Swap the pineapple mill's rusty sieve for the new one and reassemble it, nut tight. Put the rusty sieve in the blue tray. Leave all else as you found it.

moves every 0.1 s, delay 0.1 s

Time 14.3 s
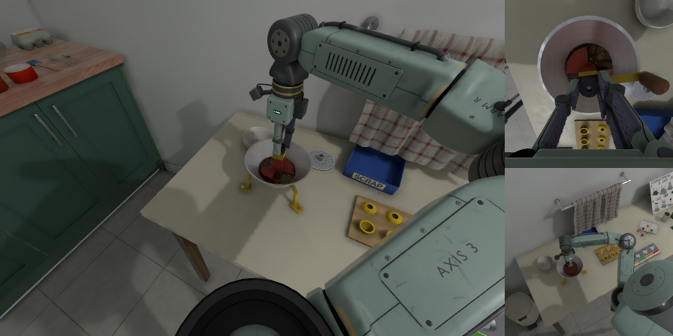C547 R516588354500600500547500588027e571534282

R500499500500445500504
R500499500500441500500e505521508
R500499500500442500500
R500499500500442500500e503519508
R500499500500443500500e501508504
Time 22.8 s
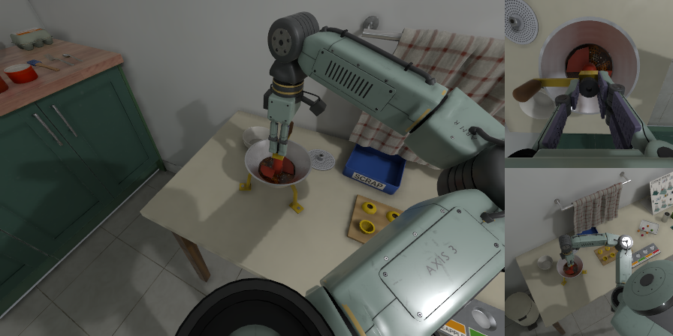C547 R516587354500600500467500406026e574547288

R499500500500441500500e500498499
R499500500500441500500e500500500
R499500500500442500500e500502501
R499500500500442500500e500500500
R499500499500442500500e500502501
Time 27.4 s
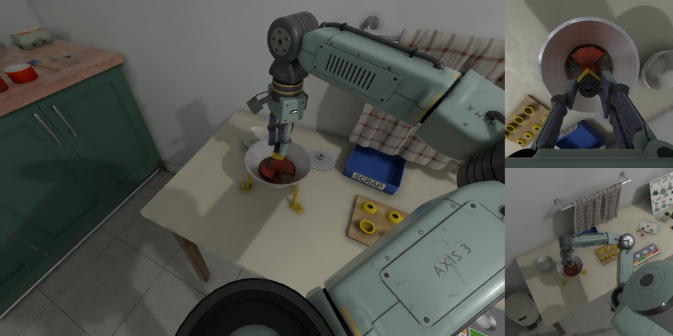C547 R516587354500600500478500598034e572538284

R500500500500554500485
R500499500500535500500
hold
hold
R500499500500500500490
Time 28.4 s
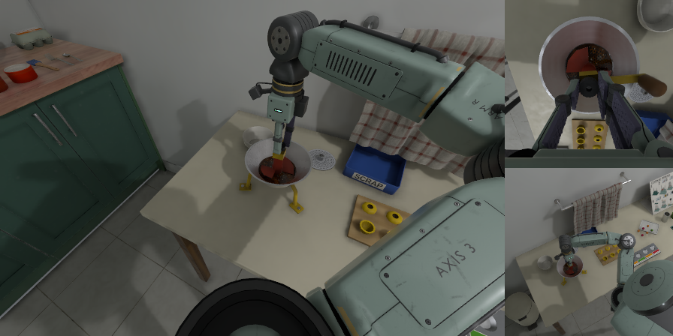C547 R516587354500600500537500593026e571537284

R500497500500442500500
R500497500500442500500e503518508
R500497500500443500500e502514506
R500497500501442500500e500502501
R500497501500441500500e500499500
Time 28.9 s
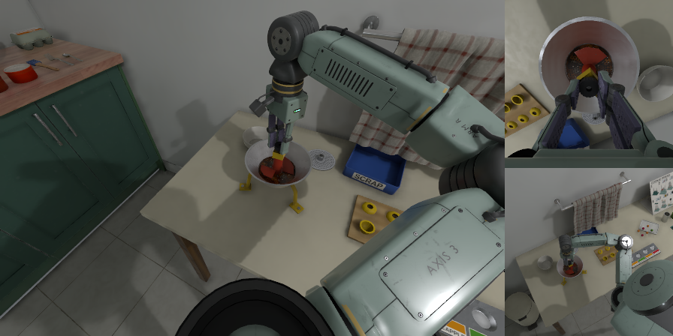C547 R516587354500600500442500581026e574547288

R500497501500442500500e499495499
R500497501500441500500e500502501
R500497501500442500500e499497499
R499497501500442500500e500501501
R499497501501443500500e500499500
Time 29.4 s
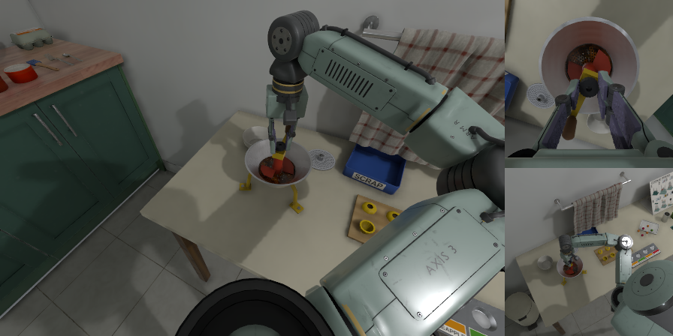C547 R516587354500600500401500490026e573547288

R499497501500442500500e500499500
R499497501500442500500e499495499
R499497500500442500500e499496499
R499497500500442500500e500501501
R499497500500442501500e499498500
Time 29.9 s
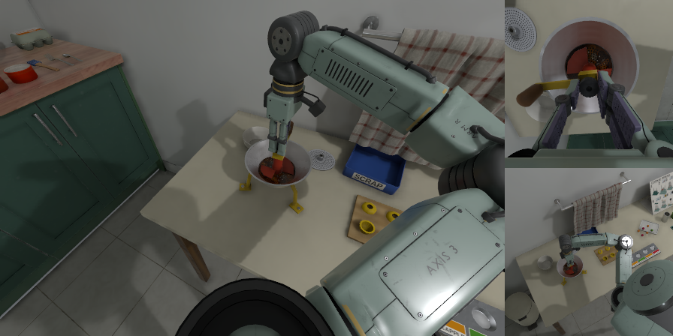C547 R516587354500600500458500409026e573546288

R499497500500441501500e500502501
R499497500500442500500e499498500
R499497500500442500500e500501501
R499497499500443500500e499494498
R499498499500443500500e499499501
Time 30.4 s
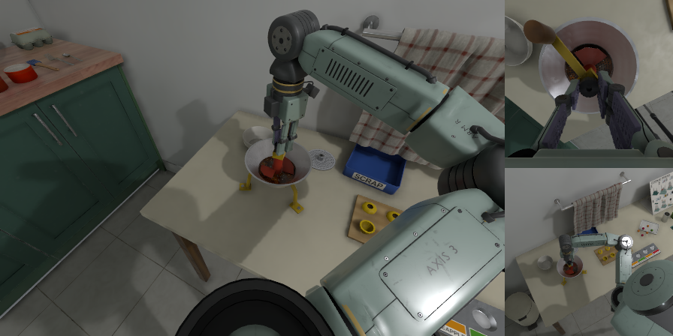C547 R516587354500600500557500418026e574547288

R499498499500442500500e499498500
R499498499500441500500e499499501
R499498499500441500500
R500498499500442500500e501515507
R500498499500446500500e500508504
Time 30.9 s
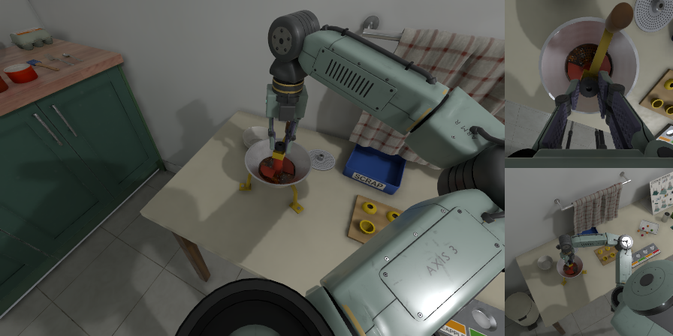C547 R516587354500600500600500506026e574548288

R500498499500464500500
hold
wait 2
R500500500500500500500
hold
hold
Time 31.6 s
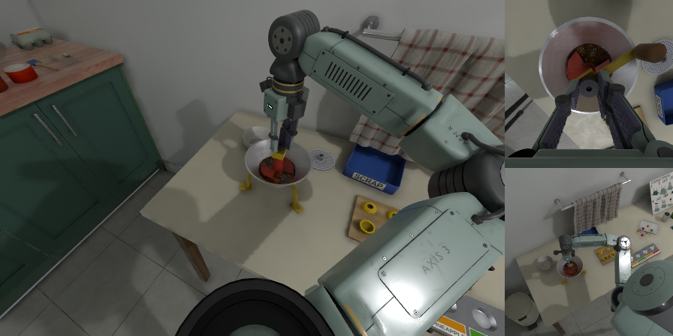C547 R516587354500600500583500555026e574551290

hold
R500500500500500500510
R500500500500500500508
hold
hold
R500499499500508500500
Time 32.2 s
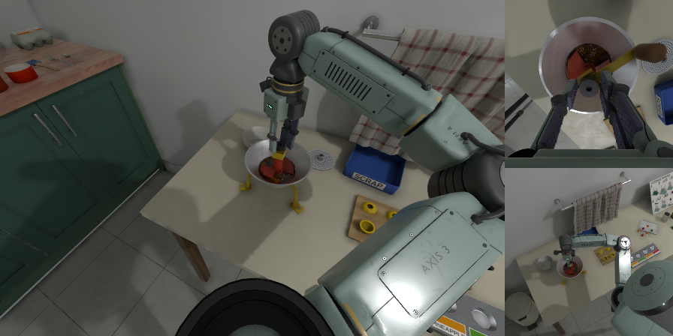C547 R516587354500600500583500555034e574551290

R500498499500529500500e499489496
R500498499500547500500
R500499500500554500500e498480491
R500500500500555500500
R500500500500556500500e496478491
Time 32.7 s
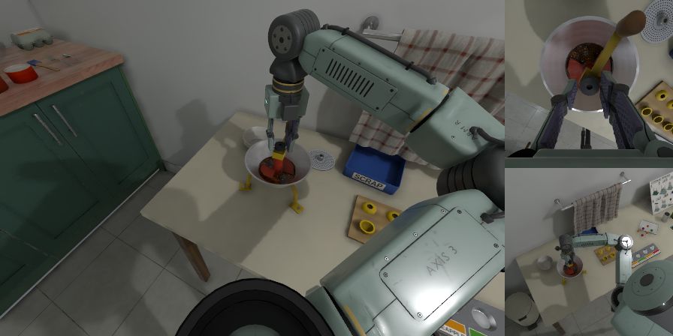C547 R516586354500600500600500504034e574546287

R500500500500555500500
R500500500500555500500
R500500500500555500500e499494497
R500500500500554500500e500501500
R500500500500555501500e501502500
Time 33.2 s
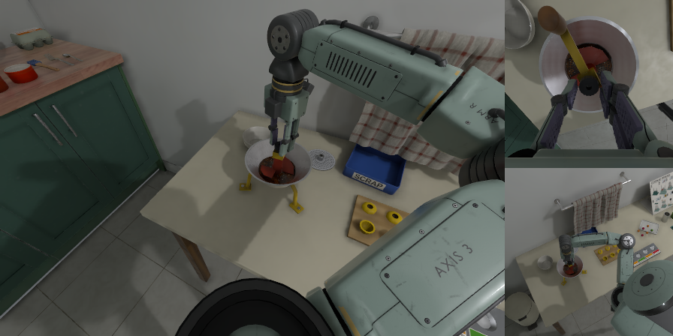C547 R516586354500600500557500418034e572538284

R500500500500556500500e501502500
R500499500500556500500e500500500
R500500500500555500500e500501501
R500500500500555500500e500500500
R500500500500556500500e500501501
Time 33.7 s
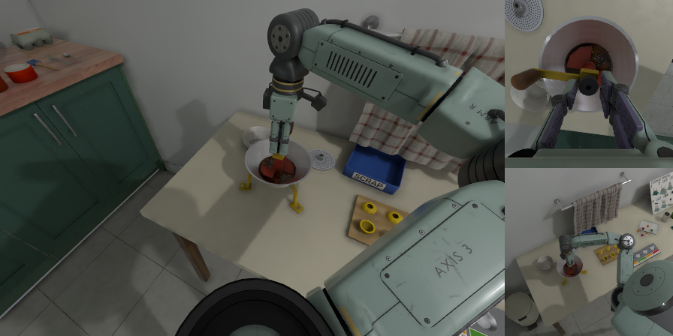C547 R516586354500600500464500407034e572538284

R500500500500555500500e500500500
R500500500500555500500e501501500
R500500500500555500500e500500500
R500500500500555500500
R500500500500556500500e500499499
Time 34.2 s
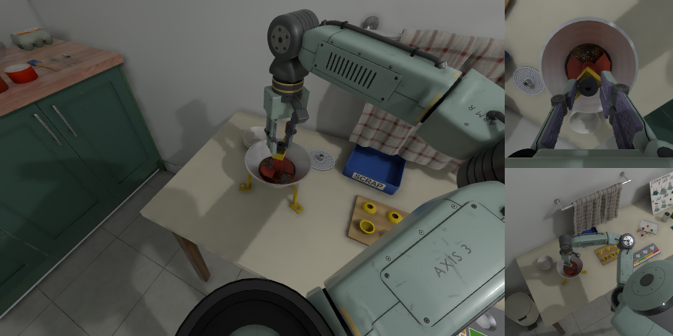C547 R516586354500600500402500480034e572539284

R500500500500556500500
R500500500500555500500e501503501
R500499500500554500500
R500500500500547501485e502507502
R500501500500526500500
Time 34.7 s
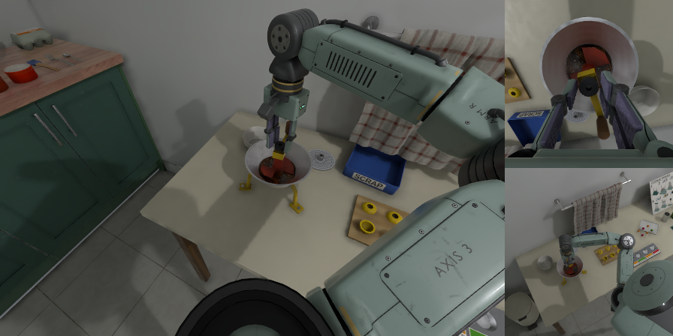C547 R516586354500600500430500571034e572537284

R500502500500509500500
R500501500
R500500500500500500490
R500498500
R500497500500492500500
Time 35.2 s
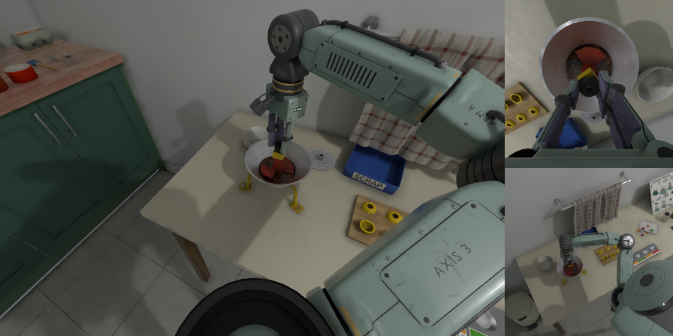C547 R516586354500600500448500586027e572539285

R500497500501471500500
R500497500501453500500
R500497500500446500500e503519509
R500497500500446500500e501513507
R500497500500445500500e500501501
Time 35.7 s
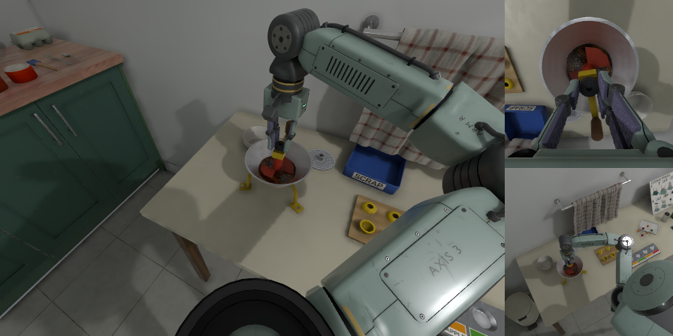C547 R516586353500600500411500545026e573545287

R500497500500445500500e499498500
R499497500500445500500e499494498
R499497500500444500500e500501501
R499497500500445500500e499497500
R499497500500444500500e499499501
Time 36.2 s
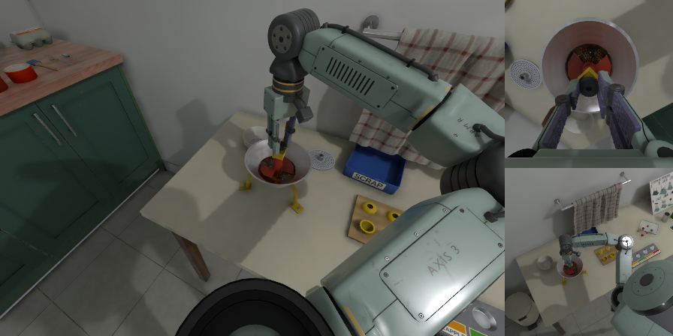C547 R516586354500600500413500451026e573546287

R499497500500445500500e499498500
R499497500500445500500e499499501
R499497500500445500500e500502502
R499497500500444500500e499497500
R499497499500445500500e500501501
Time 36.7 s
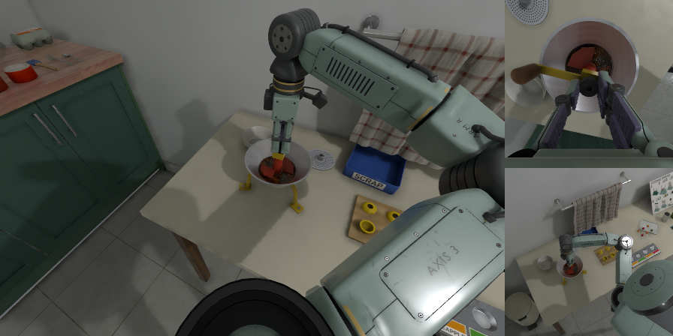C547 R516586354500600500494500400026e574547288

R499497499500446500500e499497499
R499497499500445500500e499500501
R499497499500445500500e499498500
R499498499500444500500e500499500
R499498499500444500500e500501501
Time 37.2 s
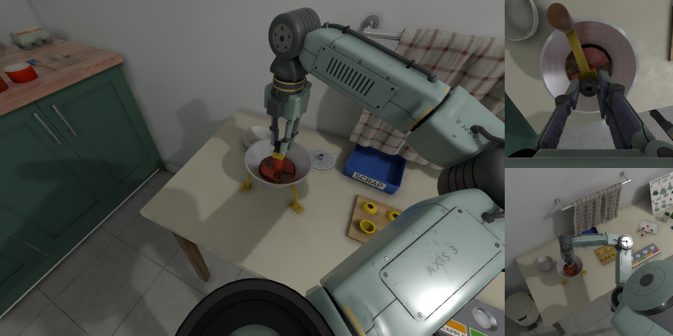C547 R516586354500600500580500439026e573547288

R499498499500445500500e499498500
R499498499500444500500e500502501
R500499499500445500500
R500500499499453500500e501515507
R500501499499474500500
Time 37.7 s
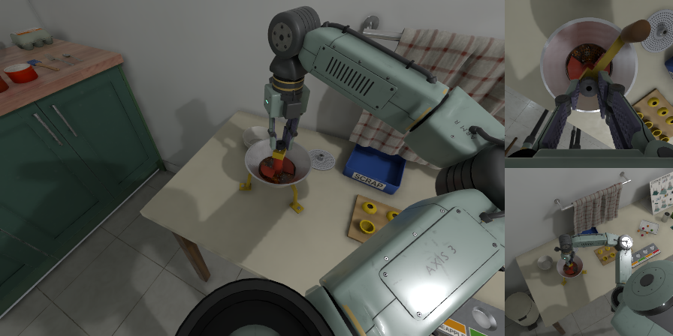C547 R516585354500600501594500535026e574549289

R500501500500491500500
hold
hold
R500494500
R499487498
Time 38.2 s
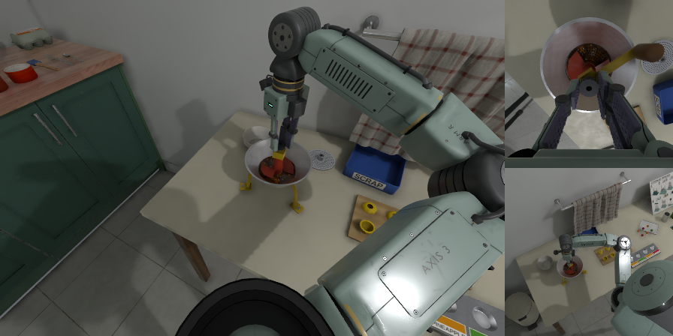C547 R516585354500600501583500556026e574551290

R493485492500503500500
R485488483500506500500e498487496
R474492472500508500500e498486495
R465497464499510500500e497486496
R462506460499511500500e497488497
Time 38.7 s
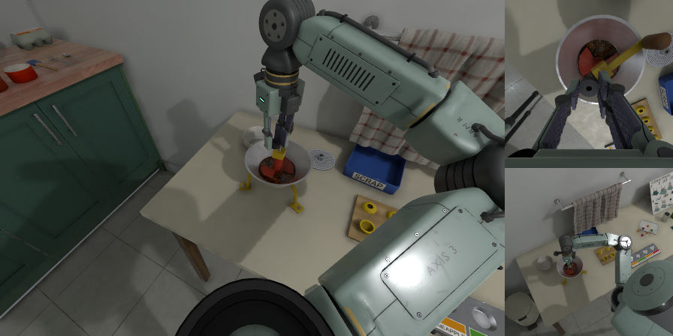C547 R510580347500600501587500550026e573546288

R462515459499512500500e497489498
R466525463499512501500e498496501
R470535469500512501500e498501504
R476545475500512501500e499505505
R481551480500512501500e499508507
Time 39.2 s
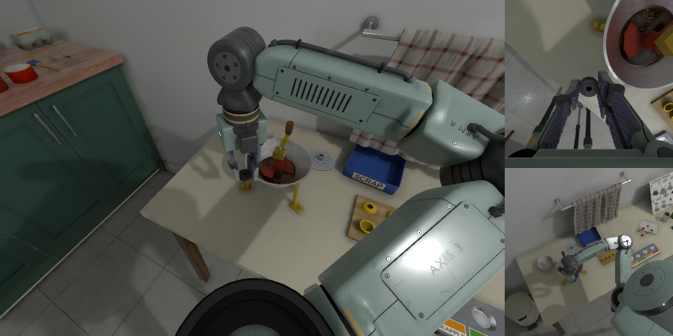C547 R492589328501600501595499531026e571542288

R487554486499512501500e500512509
R491556491500512501500e499514510
R495550495500511501500e499515509
R497541497500508501500e498513508
R499530498500506500500
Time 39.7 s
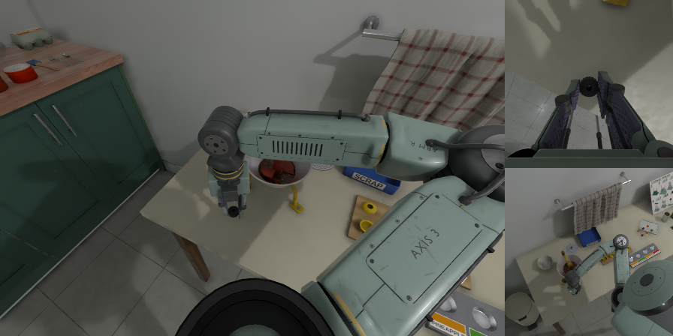C547 R485616321500600500600500510026e571547293

R500519500501504500500
R500509500
hold
hold
hold
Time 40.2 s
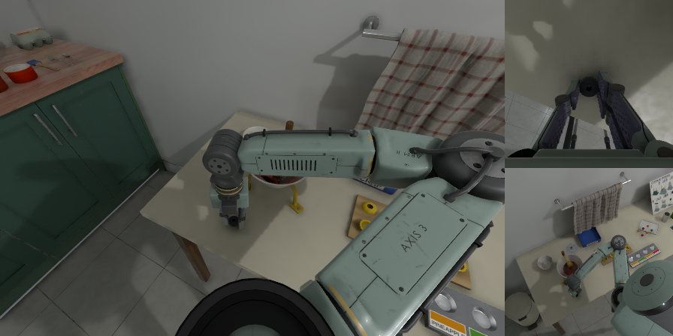C547 R485626321500600500600500504026e570551295

R500505500
R500509500
R500509500
R500504500500501500514
hold
hold
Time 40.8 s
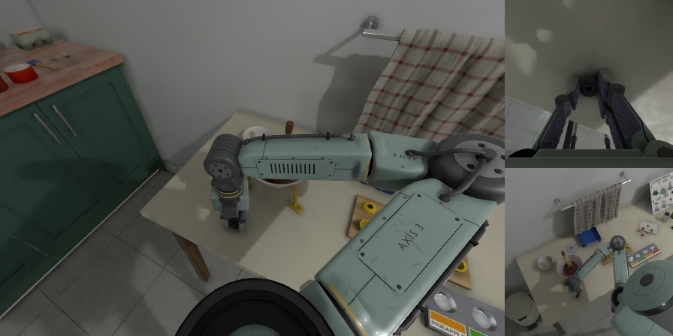C547 R485629321500600500600500503028e570552296

hold
hold
hold
R500492500
R500482500500500500503
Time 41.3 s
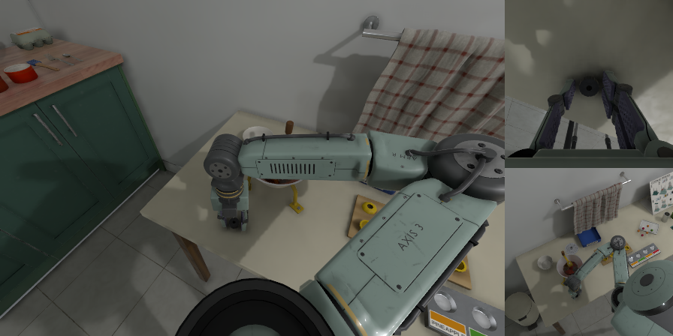C547 R485629321500600500600500503040e570552296

R500468501500503500500e500482492
R501458502500506500500e500478489
R503450504500508500500e500477487
R506447506499509500500e501489491
R510448510499509500500e503498494
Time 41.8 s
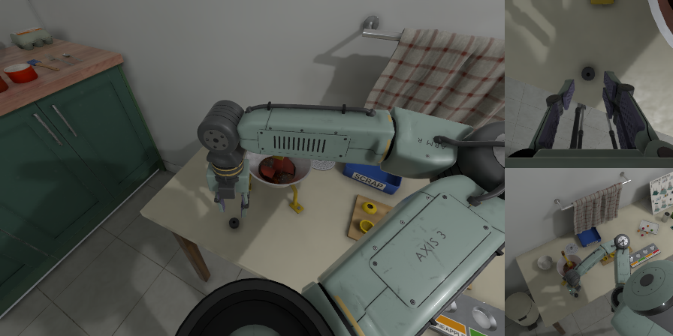C547 R486609322500600501600500495043e571544291

R514449515499509500500
R519453520500509500500
R524458525500509500500e500488490
R529469531500508499500e501491492
R534477536500508499500e500494495
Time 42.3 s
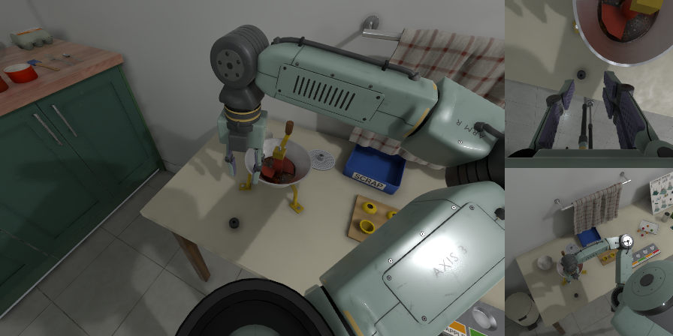C547 R495585332499600500598501479043e572541287

R536487538500509500500e501500498
R536495538500509500500e501503500
R532501534500508499500e500504503
R526505528500506499500e500504503
R517508519501504499500
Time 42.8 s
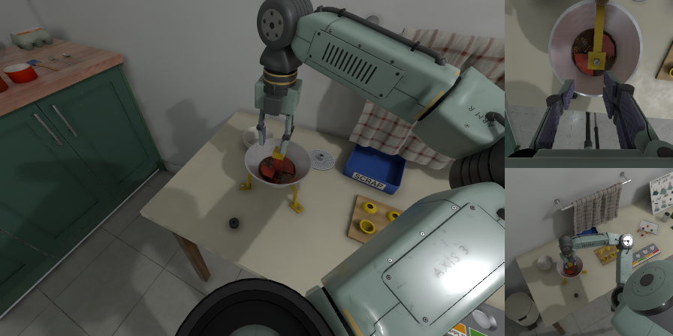C547 R512580350500600499594500465043e572540286

R510508511501503500500
R505506505
hold
hold
R499500500
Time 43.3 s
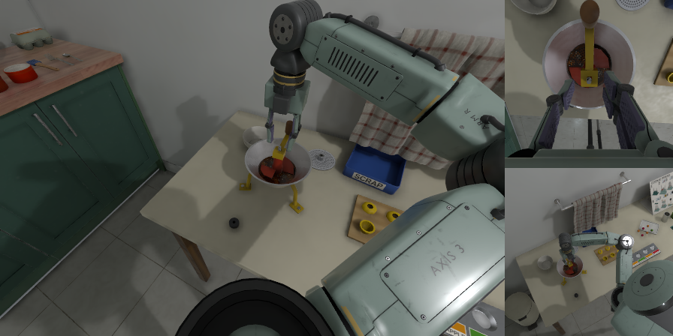C547 R516583354500600500592500462043e573542286

hold
hold
R500511500
R500521500
R501524500e504509499
R501518500500499500475
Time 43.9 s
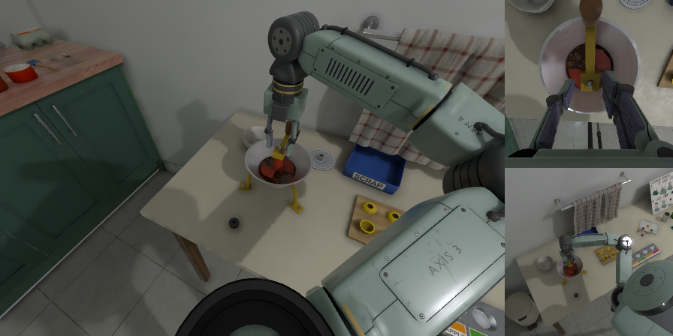C547 R516588354500600500592500462043e573545287

R500511500
R500505500500500500500
R500501500
hold
hold
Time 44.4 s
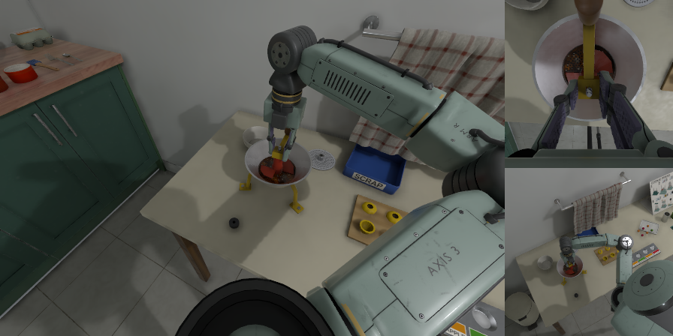C547 R516592354500600500593500462029e574547287

hold
hold
R500491500
R500482500
R500475500
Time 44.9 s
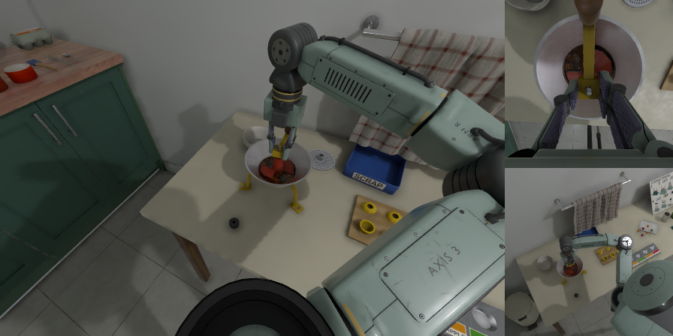C547 R516590354500600500593500462029e574546286

R498473499e494485500
R490477496500497499500
R479485492500493500500
R465492486499489500500e490494512
R454498481498486500500e487494517
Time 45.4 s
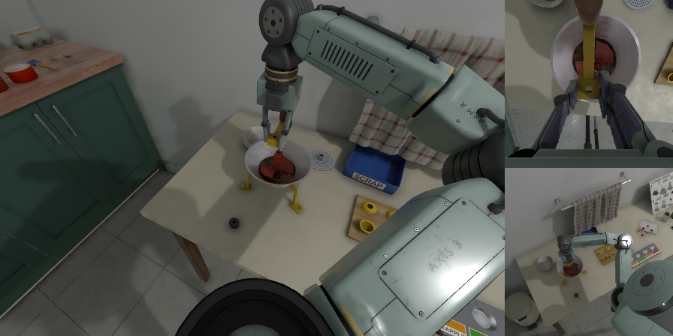C547 R510579352500600500595500468029e571541288

R448506479499484500500e485497521
R448514479499484501500e484501523
R454526481498485501500e486508524
R459536483498484501500e487515525
R468545487499484501500e490520522
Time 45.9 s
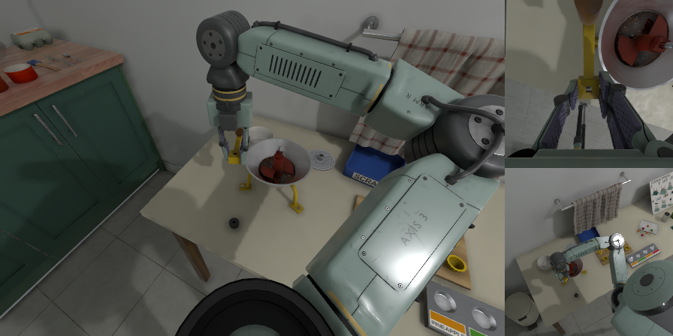C547 R485587341501600497600499495029e563540299

R476550490499485501500e492523519
R483554492499485500500e495527517
R488553495499485500500e496528515
R493549497499486500500e499527511
R497542499499488500500e499523508
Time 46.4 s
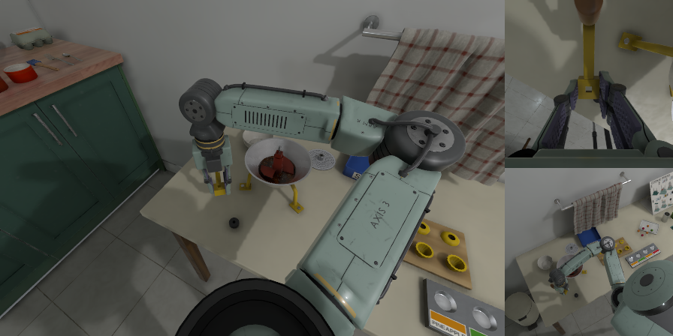C547 R475613337502600495597500523029e559552309

R499529499500492500500e500516504
R499519500500495500500e501509502
R500509500
hold
hold
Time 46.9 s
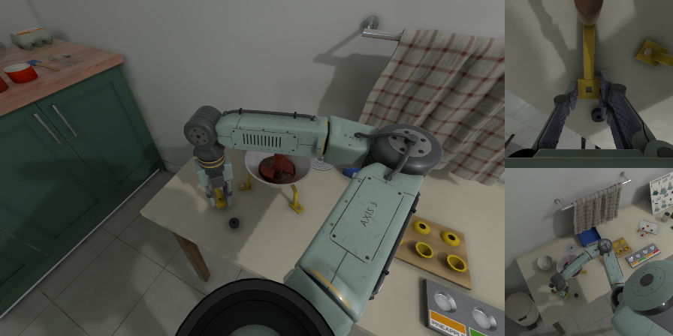C547 R474625337502600494594500533029e558560312

hold
R500505500
R500511500
R500510500
R500505500501500500514
hold
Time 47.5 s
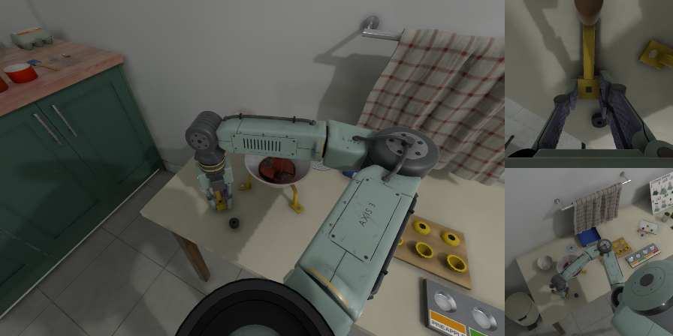C547 R474628337502600495594500533029e558562312

hold
hold
hold
hold
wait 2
R500491500
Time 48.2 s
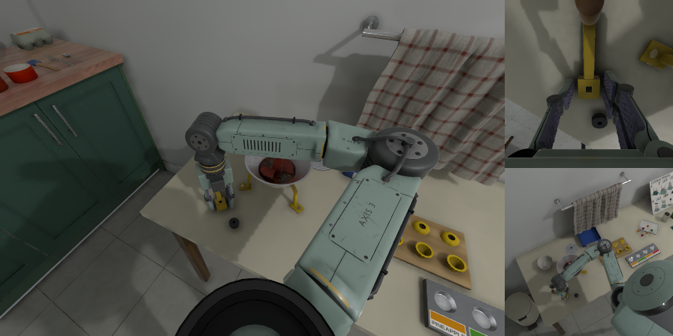C547 R474629337502600495594500533043e559562312

R500479500500502500495
R501464501500512501500e501480494
R503454502501524501500e503470489
R507447503501532500500e504467486
R511444504501535500500e505466482
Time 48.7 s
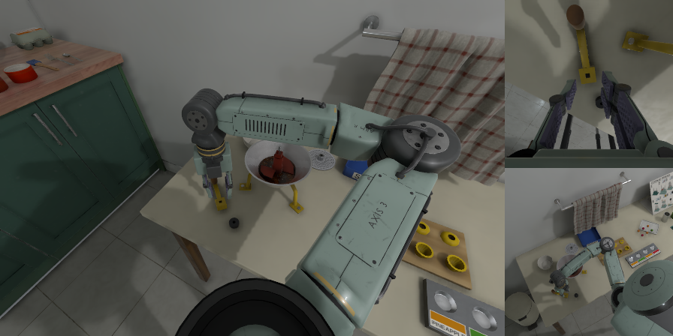C547 R475612337500600496599500511038e559554309

R516447506500535500500e506468479
R523450510501535500500e508470475
R532456514501536500500e510474472
R540465517501535499500e513488476
R547476520500535499500e516501480
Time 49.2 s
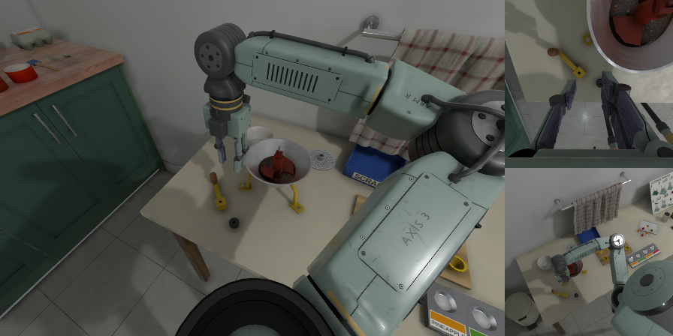C547 R487587342498600498586501450038e563538298

R549487520500534499500e515502480
R551495521501533499500e513498478
R546501518501530498500e509496481
R537507515500525498500e507498486
R525512511500518499500e505501492
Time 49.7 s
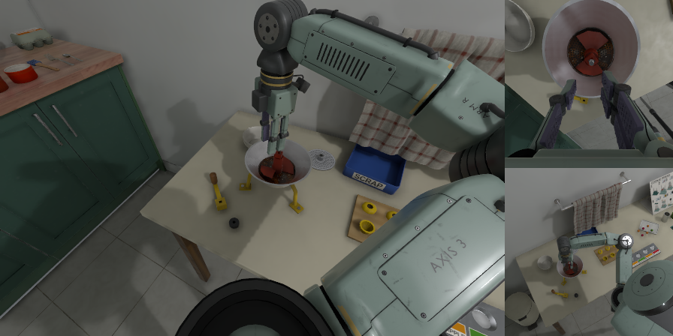C547 R511582352499600500545500411038e570538287

R512524506501510499500e506508496
R504534502e506513500
R500532500e505513501
R500524500500499500476e504510501
R500513500
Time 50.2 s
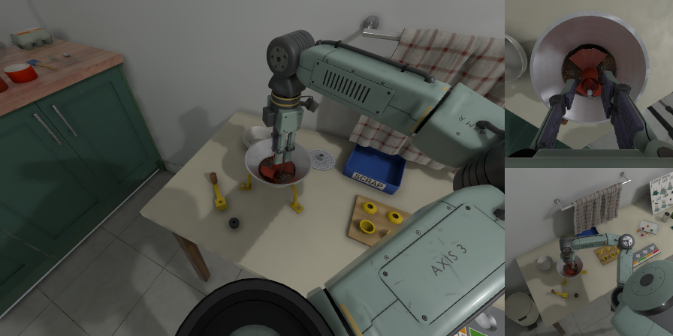C547 R516595354500600500533500406038e573542285

hold
R499501500
hold
hold
R500500500
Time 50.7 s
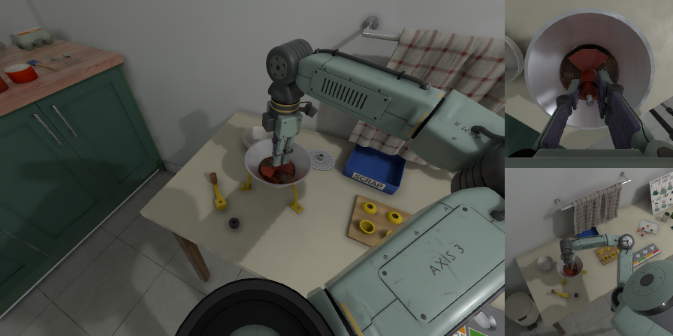C547 R516598354500600500534500406024e574543285

hold
hold
R500492500
R500482500
R500472500
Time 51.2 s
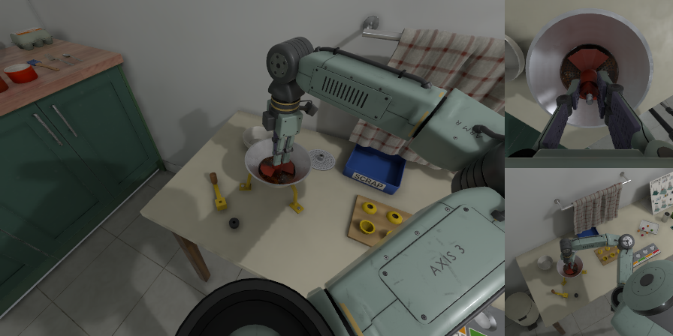C547 R516596354500600500534500406024e574543285

R499468500e494485498
R500466500e493483498
R500466500e493484498
R500467500e494486499
R500470498500501500500e494487498
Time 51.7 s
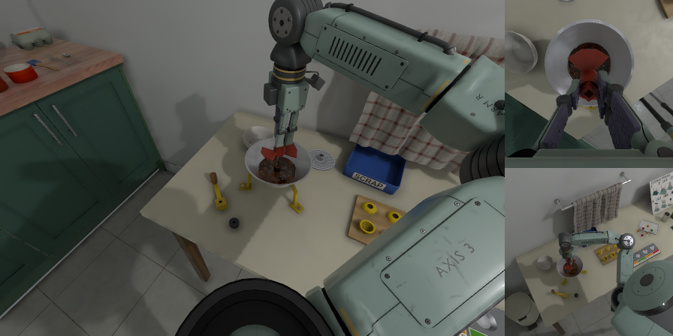C547 R516579354500600500534500406024e571536284

R504476490500504500500e499489490
R509483479500508500500e505491479
R516492464500512500500e513495464
R520501453499515500500e521508457
R522510449499516500500e524519456
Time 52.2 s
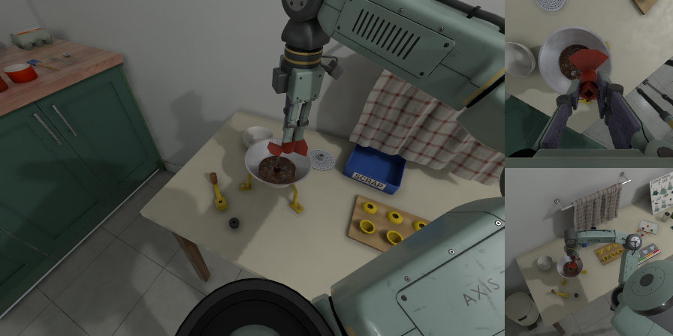C547 R520569343500600501521501402024e572531275

R522517448499517500500
R521525451499517500500
R518533456499517501500e513519450
R515542464499516501500e510520454
R513550470499517500500e507520459
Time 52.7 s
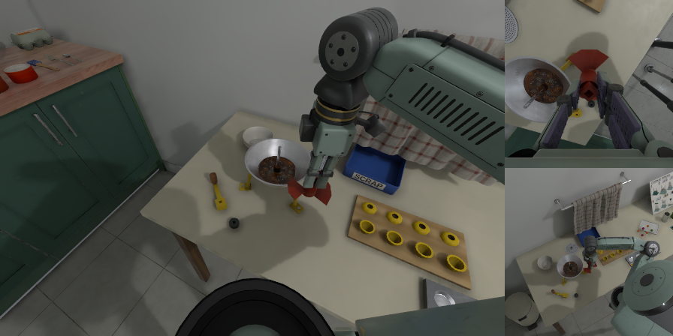C547 R531582318500600501491501400024e582541250

R509553478499517500500e505521470
R506554484500516500500e504520477
R504549490500514500500e503517486
R502542494500512500500e503514492
R501530498500509500500e502510498
